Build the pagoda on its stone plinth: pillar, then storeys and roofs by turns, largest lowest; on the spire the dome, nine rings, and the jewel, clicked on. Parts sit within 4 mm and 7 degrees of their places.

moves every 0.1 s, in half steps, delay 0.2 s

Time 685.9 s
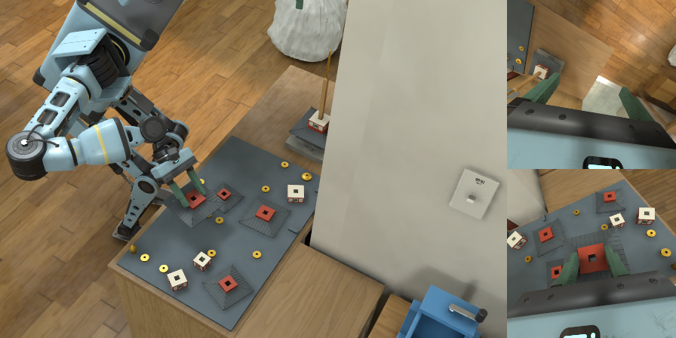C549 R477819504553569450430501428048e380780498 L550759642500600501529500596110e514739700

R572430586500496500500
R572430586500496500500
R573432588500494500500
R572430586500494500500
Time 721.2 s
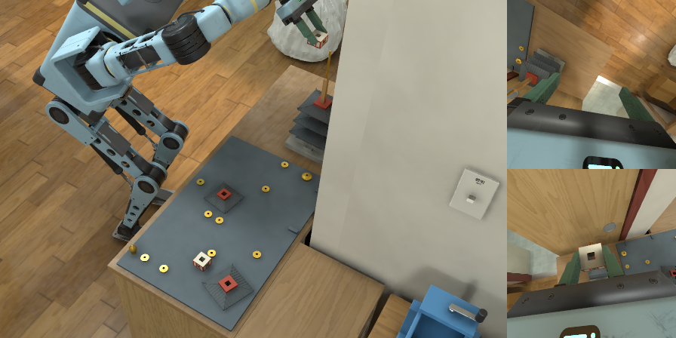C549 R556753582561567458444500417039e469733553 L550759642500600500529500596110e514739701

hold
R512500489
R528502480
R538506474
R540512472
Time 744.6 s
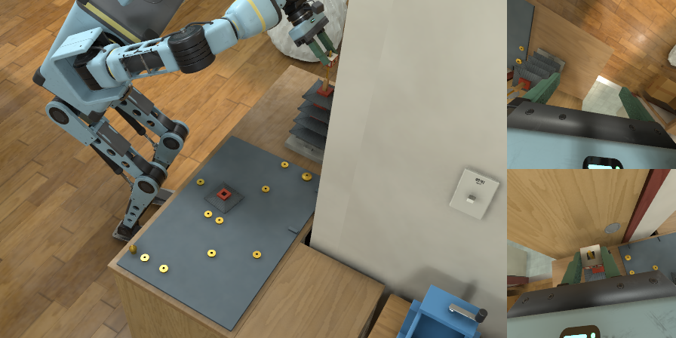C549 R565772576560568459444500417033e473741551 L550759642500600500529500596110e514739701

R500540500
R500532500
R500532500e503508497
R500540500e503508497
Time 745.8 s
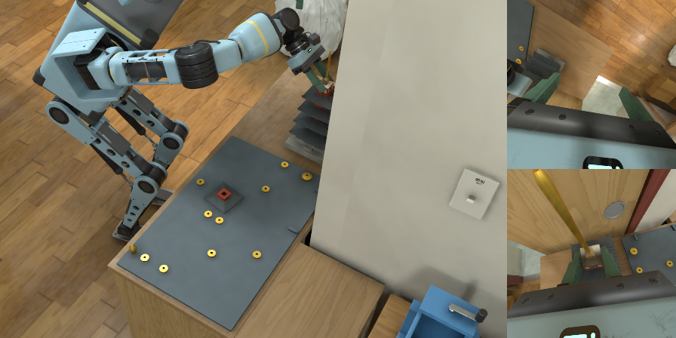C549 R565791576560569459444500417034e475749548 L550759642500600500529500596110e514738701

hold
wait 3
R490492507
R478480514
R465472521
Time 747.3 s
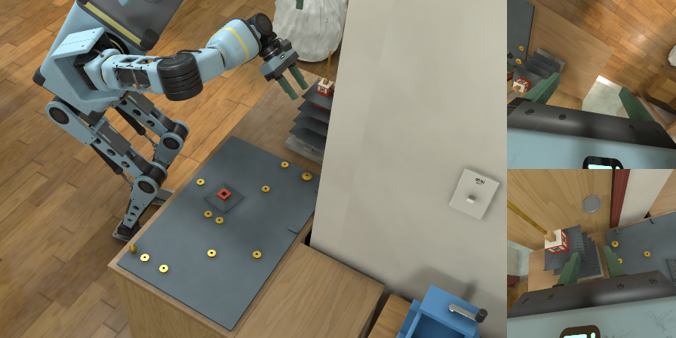C549 R538796563559569457440501420044e461747527 L550759642500600500529500596110e514739701

R421554418499506501500e432530430
R422552419500506500500e424526436
R421552421500506500500
R421554421
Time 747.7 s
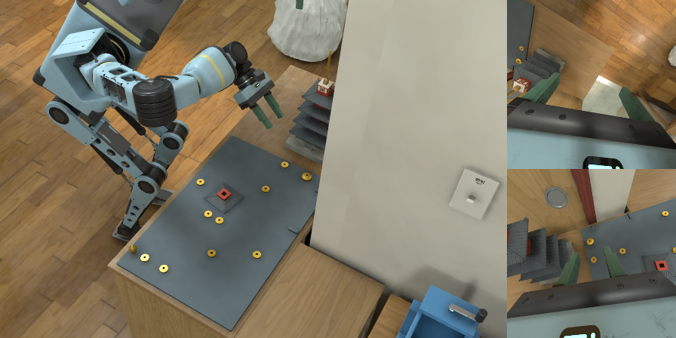C549 R523806548557569455438501421044e446753510 L550759642500600500529500596110e514739701

R419554419499504501497
R419554419499506501500e395542455
R423554424500506500500e396540467
R438554437500504500500e409544477
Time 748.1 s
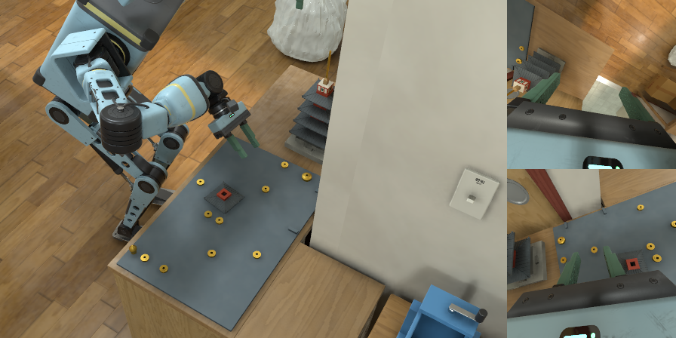C549 R503819529555569453435501424041e424763499 L550759642500600500529500596110e514739701

R454554455
R473544473
R489528488500502500500
R497518497
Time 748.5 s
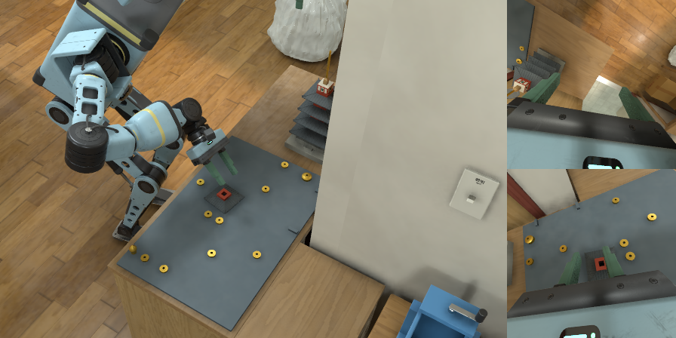C549 R493829519555569453434501425041e409771495 L550759642500600500529500596110e514739701

R500510500e501512501
R500504500e499514501
Re500504500
hold
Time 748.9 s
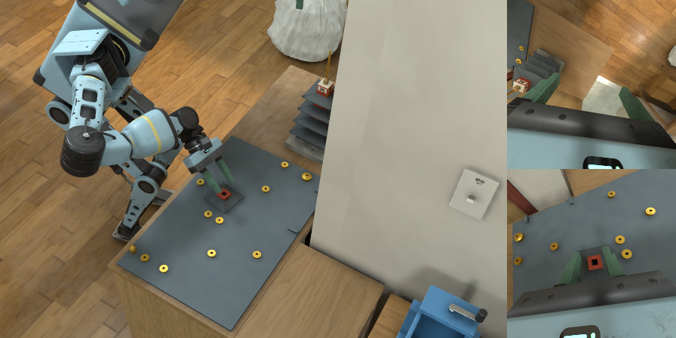C549 R492833518555569452433501425041e409774495 L550759643500600500529500596110e514739700

hold
R501516501
R499532501
R499538501
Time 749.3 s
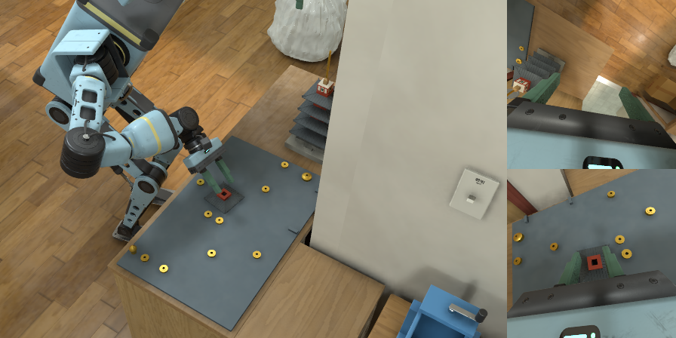C549 R492833518555569452433501426041e409774495 L550759642500600500529500596110e514739701

R500534500
R501522501
R500512500
hold
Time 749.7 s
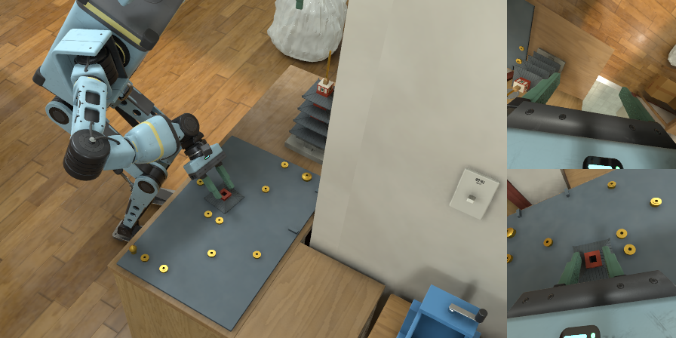C549 R492841518554569452433501426041e411776495 L550759642500600500529500596110e514739701

hold
R500500500500500500480
hold
hold
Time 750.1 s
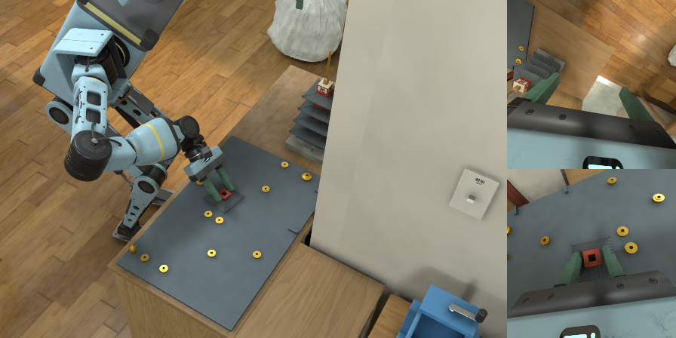C549 R492842518554569452433501426038e411776495 L550759642500600500529500596110e514739701

hold
hold
hold
R501484501
R503464503
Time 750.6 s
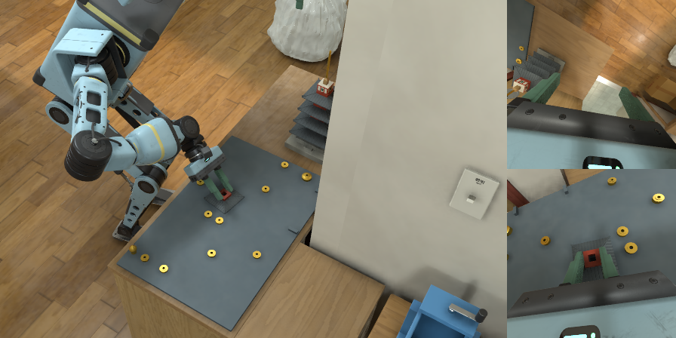C549 R492841518554569452433501426029e411776495 L550759642500600500529500596110e514739701

R513442515
R528426531500498500500e535466503
R547418552e564450512
R557414564500496500500
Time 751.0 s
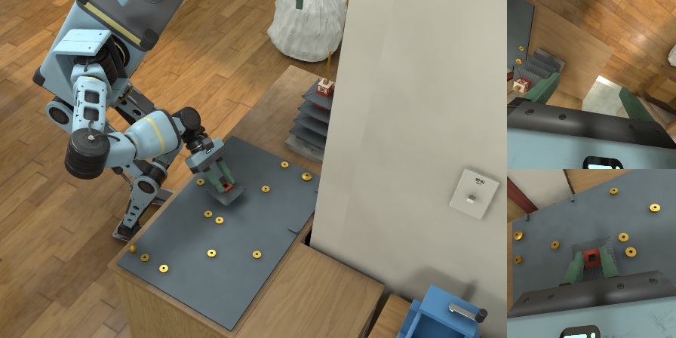C549 R495830522555569453434501425029e414772495 L550759642500600500529500596110e514738701

R560414570
R561414571500496500500
R563414570500496500500e580440544
R563416570500496500500e574440549
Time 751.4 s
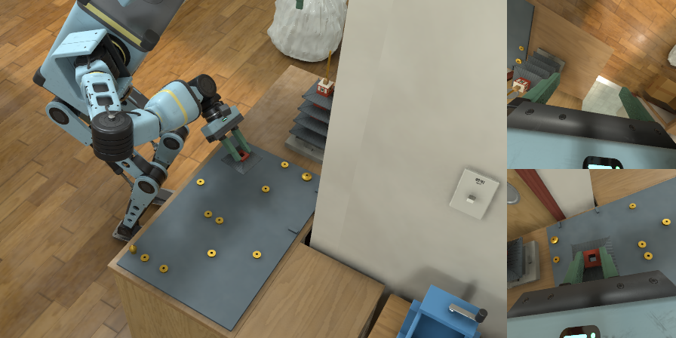C549 R510809538556569454436500423029e432760502 L550759642500600500529500596110e514739700

R563414570500496500500e566442553
R563416570500496500500
R561416571501496499500
R561416571501496499500
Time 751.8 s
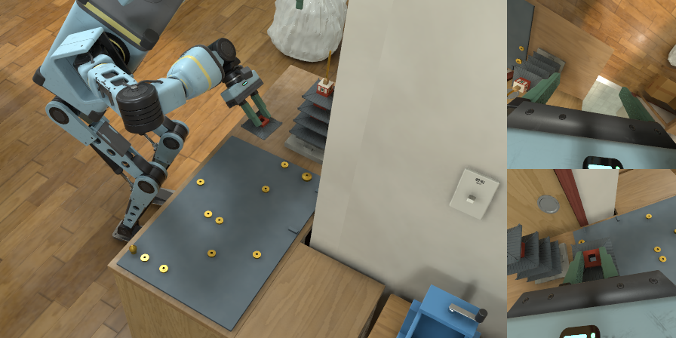C549 R522793551557569455438500422029e447748513 L550759642500600501529500596110e514739701

R563416570499496499500
R563416570499494499500e544454576
R561416571
R560416570500496497500
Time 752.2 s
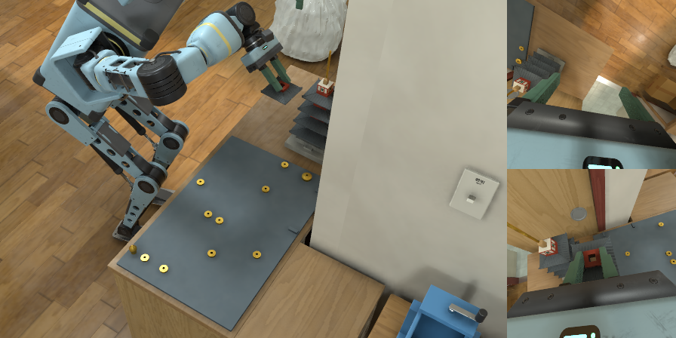C549 R537772568559569457441500419029e459739529 L550759642500600501529500596110e514739701

R556422565499496499500
R549430558500496500500
R536450543
R524468527500498497500
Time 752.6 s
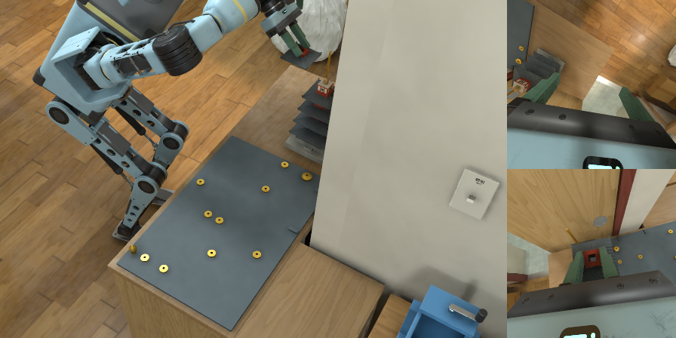C549 R548757581560569458443500418029e466732547 L550759643500600500529500596110e514739701

R515482514
R508490506
R503494503
R501496501
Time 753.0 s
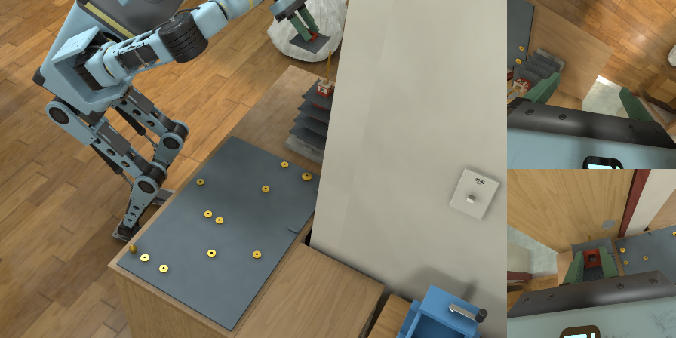C549 R552752585561568459443501418029e468731553 L550759642500600500529500596110e514739701

hold
hold
hold
R513502491
R528502480
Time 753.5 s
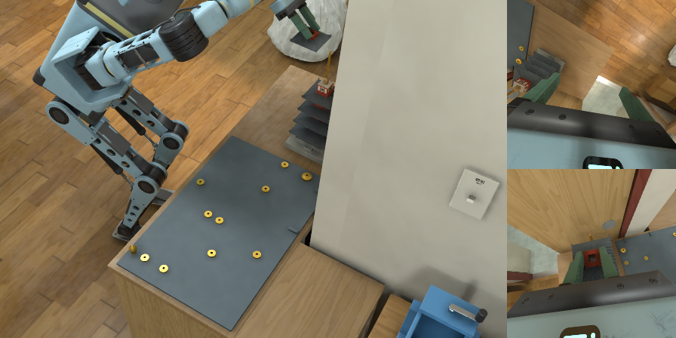C549 R552751585561568459443501418029e468731553 L550759642500600500529500596110e514739701

R546502467
R556502461
R547510469
R529518482
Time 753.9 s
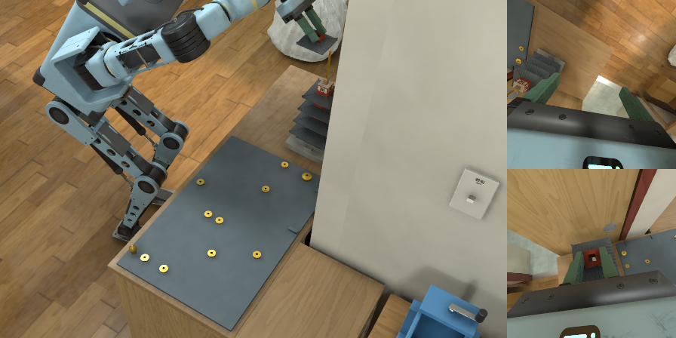C549 R561752579561568459443501418029e471734555 L550759642500600500529500596110e514739701

R513526491
R504536496
R499554499
R500570500
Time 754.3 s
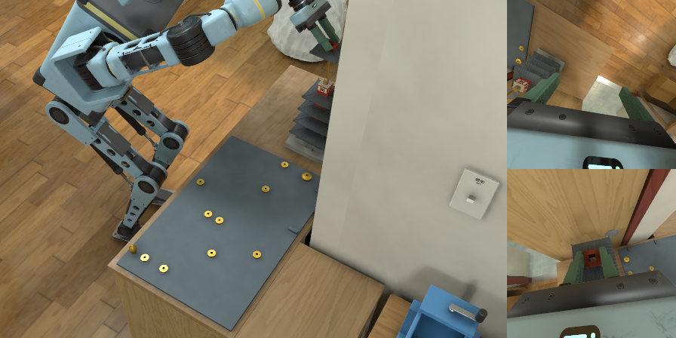C549 R565757576561568459443501418029e472737554 L550759643500600500529500596110e514739701

R500578500
R500570500e506522486
R500554500
R500536500
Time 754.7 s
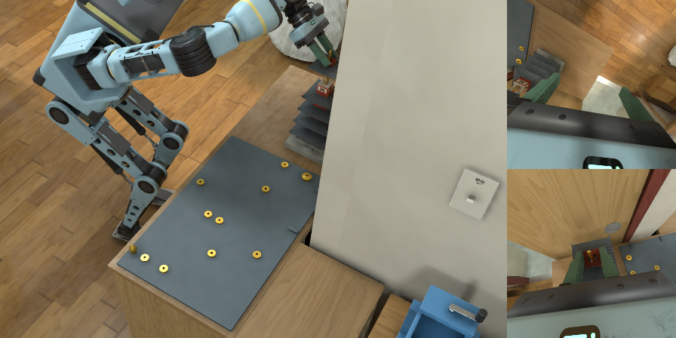C549 R565771576561568459443501418029e474743550 L550759642500600500529500596110e514739701

R500528500500500503500
R500524500
R500522500500500500500
R500520500
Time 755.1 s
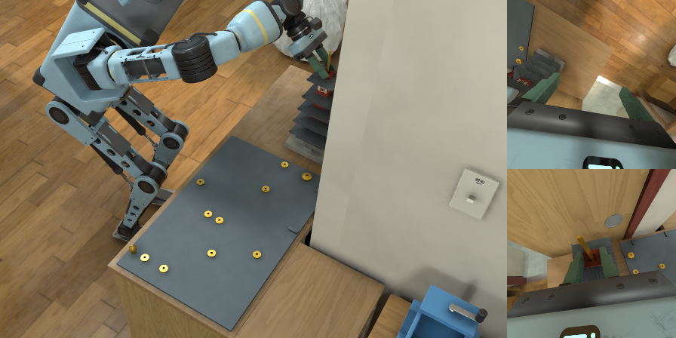C549 R565780576560568459443500418029e475746549 L550759642500600500529500596110e514739701

R500512500
hold
hold
R500504500500500500510
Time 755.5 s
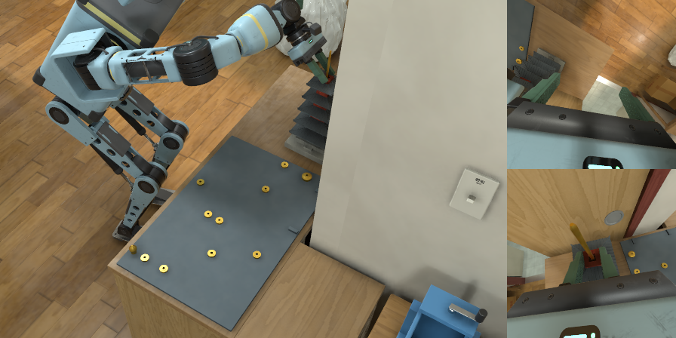C549 R565782576560568459443500418029e475747548 L550759643500600500529500596110e514739701

hold
hold
hold
hold
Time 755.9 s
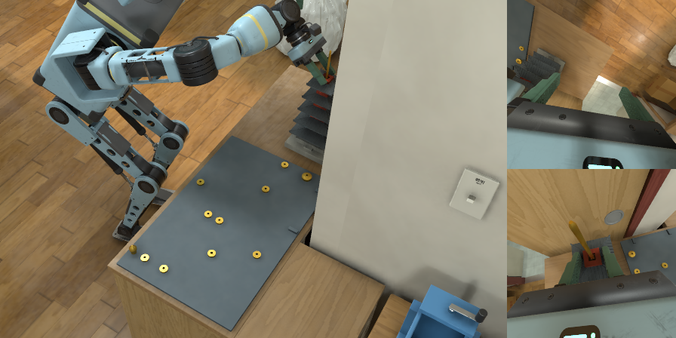C549 R565783576560568459443500418039e475747548 L550759642500600500529500596110e514739701

hold
R490492509
R475484517
R458476516
R443476505
R432484472
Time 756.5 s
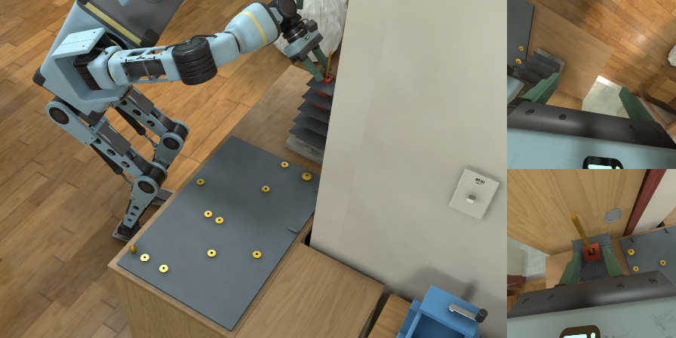C549 R558779579561568459443500418039e473744547 L550759643500600500529500596110e514739701

R428500438500498500500e446488419
R441530416e445508412
R459560413501498501500e454530418
R487588420e468546435
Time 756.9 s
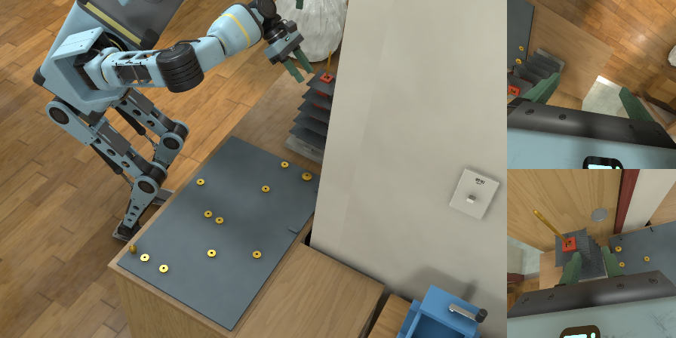C549 R544782566561568459444501417039e463743532 L550759642500600500529500596110e514739701

R510604427500498503500e481554452
R522612435e493562466
R529610439e500562476
R530612444500498500500e501556483
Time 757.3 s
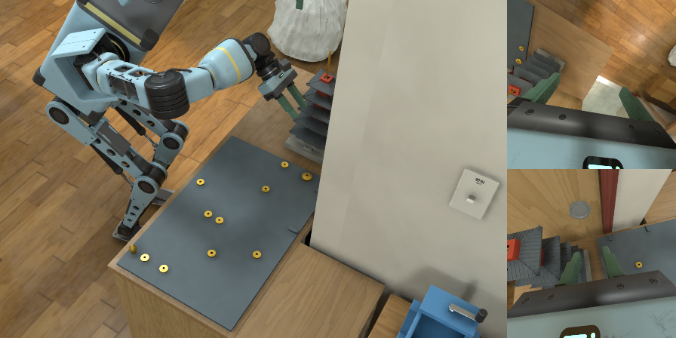C549 R545802552561569460445500416039e459754520 L550759643500600500529500596110e514739701

R529612445
R524602455500498500500
R519586467
R510562481
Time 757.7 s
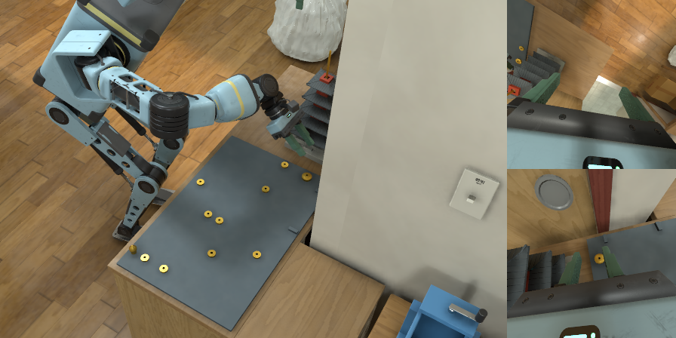C549 R552828539561569461446500416039e460767518 L550759642500600500529500596110e514739700

R505538493
R501518499e503504503
R500510500
R500504500
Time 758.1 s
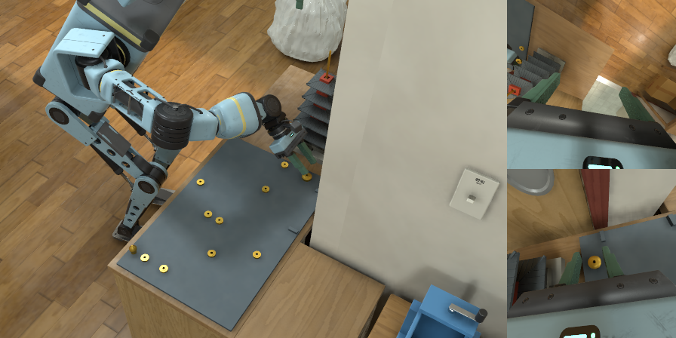C549 R553835538561569461446500416039e461772518 L550759642500600500529500596110e514739700

hold
hold
hold
R500514500
R501530501
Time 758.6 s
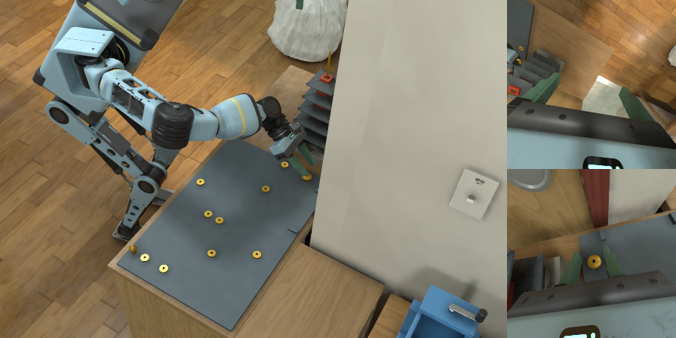C549 R553836538561569461446500416039e461772518 L550759642500600500529500596110e514738701

R501538501
R500534500
R499526501
R500512500
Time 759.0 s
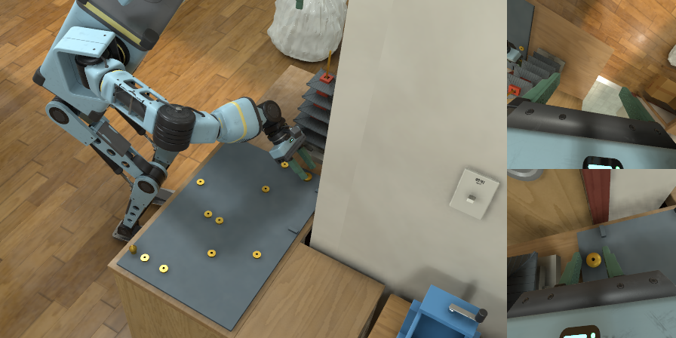C549 R553842538561569461446500416039e462777519 L550759642500600500529500596110e514738701

R500506500
hold
hold
R500500500500500500481
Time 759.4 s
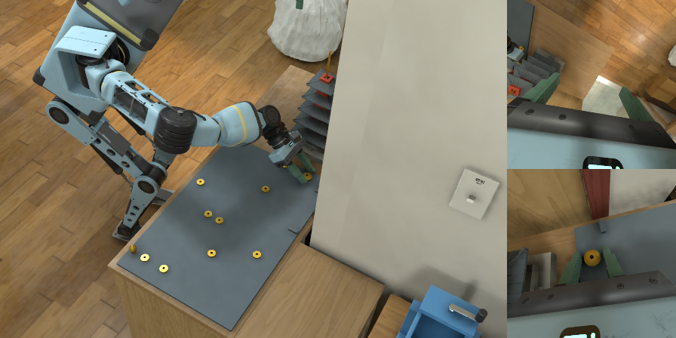C549 R553845538561569461446500416039e462778519 L550759642500600500529500596110e514738701

hold
hold
hold
hold
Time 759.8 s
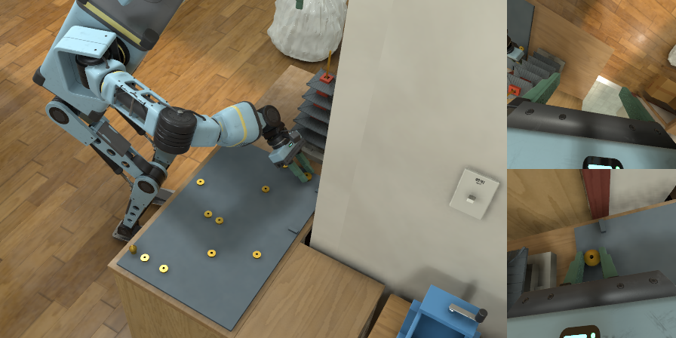C549 R553845538561569461446500416028e462778519 L550759642500600500529500596110e514738701

hold
R500484500500500500490
R499462501e497474497
R497432511e493456495
R494410524e497452500
R492392536e500444506
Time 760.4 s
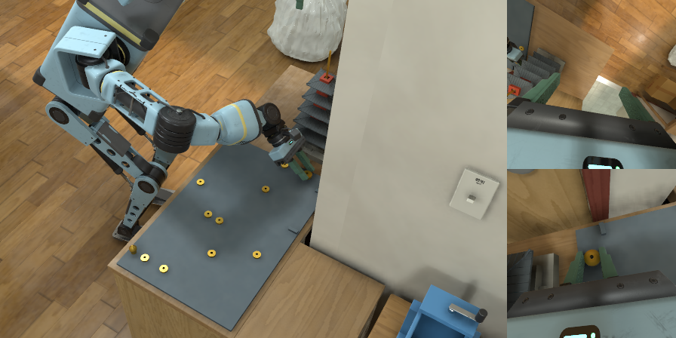C549 R553839538561569461446500416028e461773518 L550759642500600500529500596110e514738701

R489384545500502500500e499438511
R490376549e503434519
R487384552e506438524
R490380552500502500500
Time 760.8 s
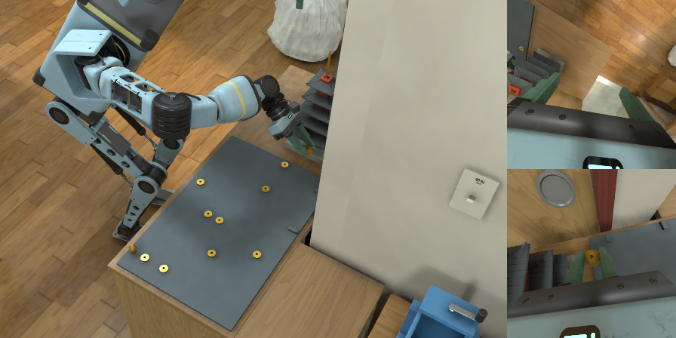C549 R551816546561569461446501416028e461760520 L550759642500600500529500596110e514739700

R490384552
R491382553500502500500
R496382555e506436546
R508386560500502500500
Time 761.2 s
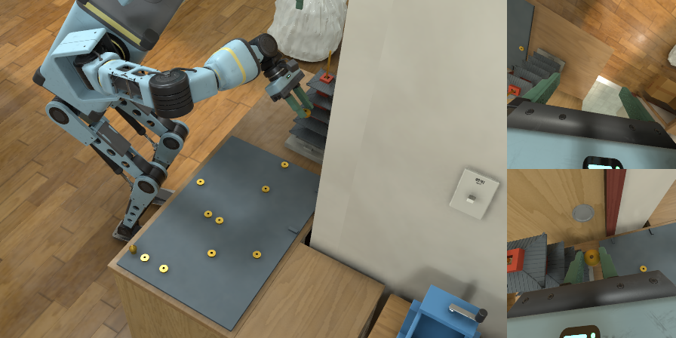C549 R549790558561569460445500416028e462747527 L550759642500600500529500596110e514739701

R522392564
R535408563
R541426557499502499500
R536452543
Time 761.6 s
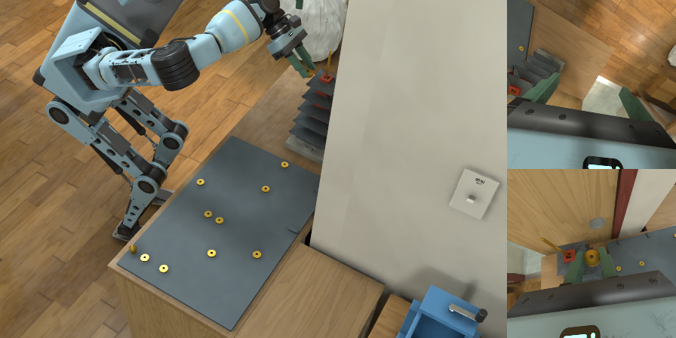C549 R551765571560569460444500417028e466736542 L550759643500600500529500596110e514739701

R525472528
R515486514
R508492506
hold
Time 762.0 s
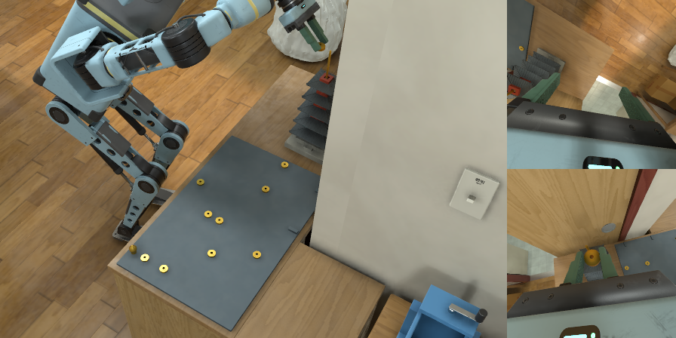C549 R558756579560568459443500418028e470734553 L550759643500600500529500596110e514739701

R501498501
hold
hold
hold
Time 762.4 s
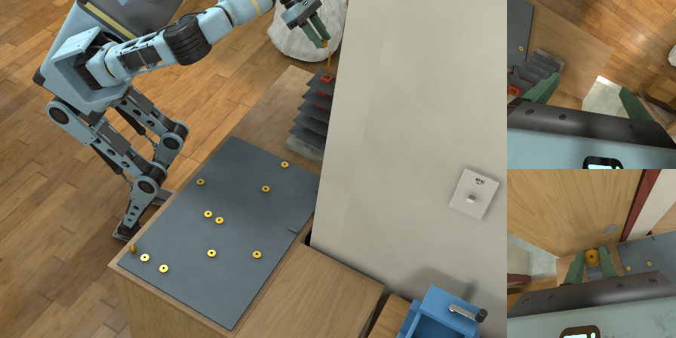C549 R559755580561568459443500418028e470734553 L550759642500600500529500596110e514739701

R509500492
R518502487
R524504484501500501500
R525504486
R518506490
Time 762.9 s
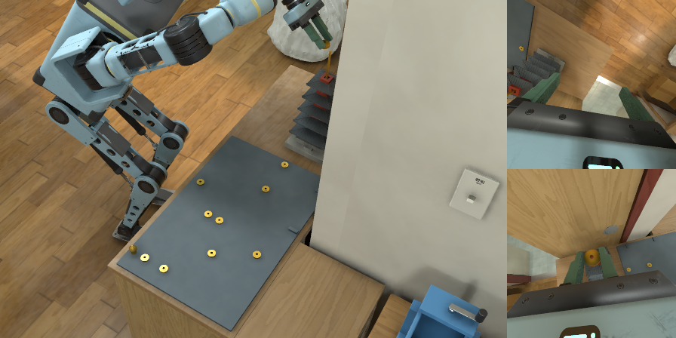C549 R562755578560568459443500418028e471735554 L550759642500600500529500596110e514739701

R506510495
R500512497
R500510500
R501506501
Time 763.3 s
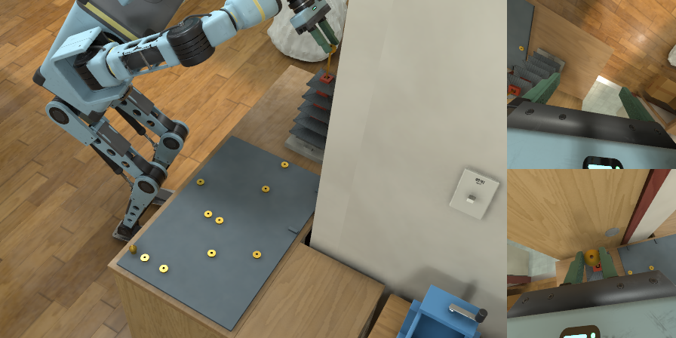C549 R565757576560568459444500417028e472736554 L550759643500600500529500596110e514739701

hold
hold
hold
R499516499
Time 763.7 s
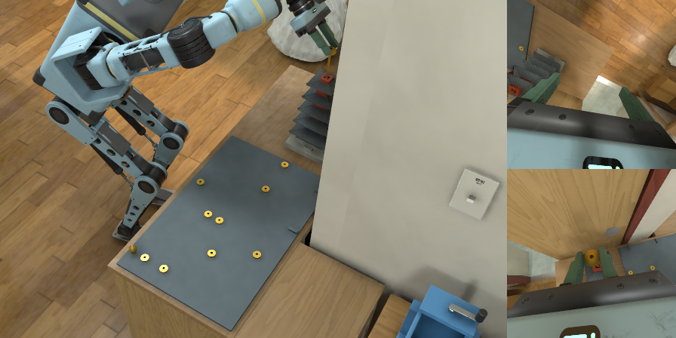C549 R565758576560568459443500418028e472737554 L550759642500600500529500596110e514739701

R500536500
R500556500
R500566500
R499570499
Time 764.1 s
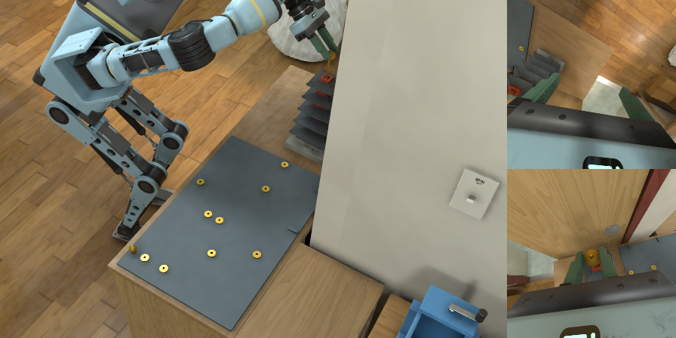C549 R565767576560568459444500417028e473740552 L550759642500600500529500596110e514739701

R499566499
R500550500
R500528500
R500514500
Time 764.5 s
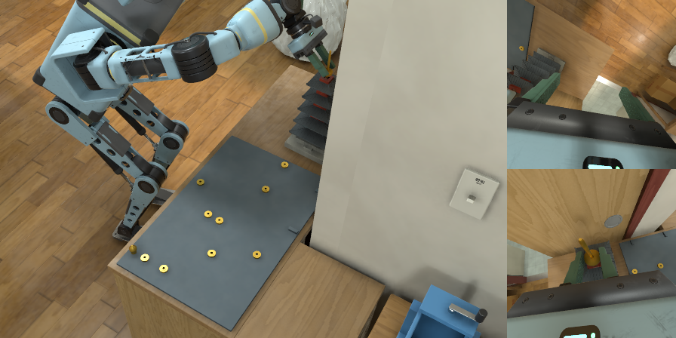C549 R565779576560568459444500417028e474745549 L550759642500600500529500596110e514739701

Re499496501
hold
hold
R500500500500500500511
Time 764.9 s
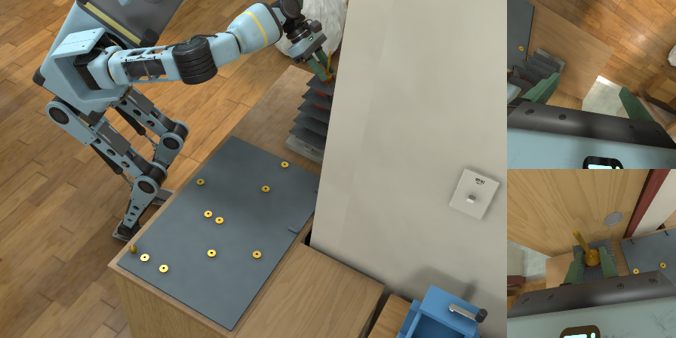C549 R565780576560568459443500418028e474745549 L550759643500600500529500596110e514739701

hold
R500500500
hold
hold
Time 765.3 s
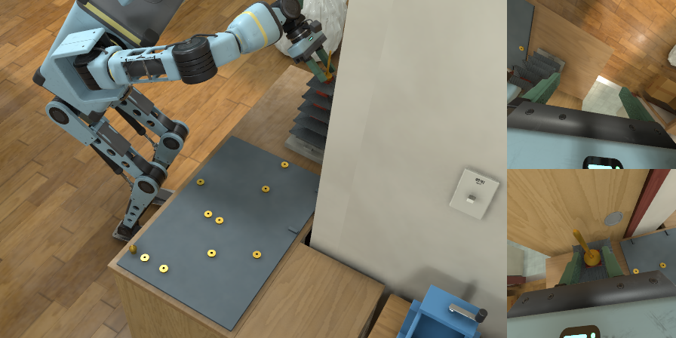C549 R565780576560568459443500418039e474745549 L550759642500600500529500596110e514739701

hold
R488498508
R474494516
R460490515
R452488503500502500497
R449492467500506500500
